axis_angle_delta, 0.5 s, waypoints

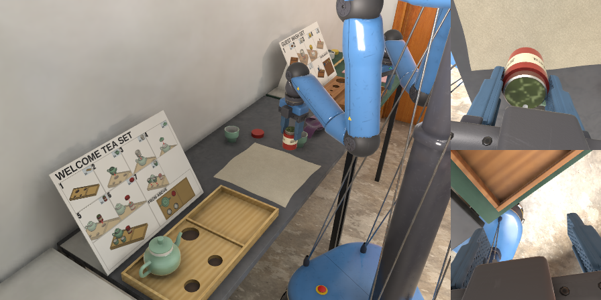R 401 -361 121, 4 -2 -100, 0 -100 2, 94. L 296 208 123, 2 -1 -100, 98 17 2, 51. Base. Camera -683 1070 863, 72 -44 -54, -51 -86 1

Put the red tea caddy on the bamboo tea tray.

right position: 0.0 0.0 0.0
left position: -1.2 19.5 -1.5; rotation: 0.86 0.51 0.00 0.9; gripper: 4.2
base: 0.0 0.0 0.0
